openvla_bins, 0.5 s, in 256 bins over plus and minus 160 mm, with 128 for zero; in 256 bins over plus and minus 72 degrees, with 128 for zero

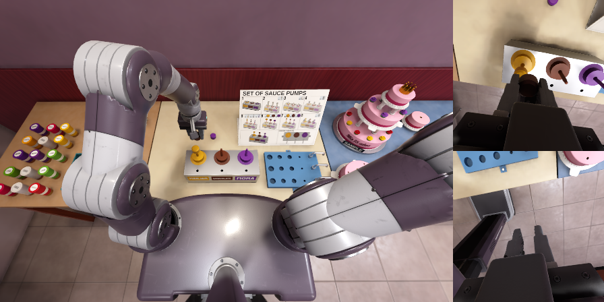R 413 149 563, 1 47 88, 100 -1 0, 21. L -119 -63 730, 0 47 88, 100 -1 1, 31. Base. Head 0 62. Camera 884, 0 -47 -88

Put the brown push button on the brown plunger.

128 128 128 128 128 128 56 196 143 130 128 128 128 57 128 128 128 128 128
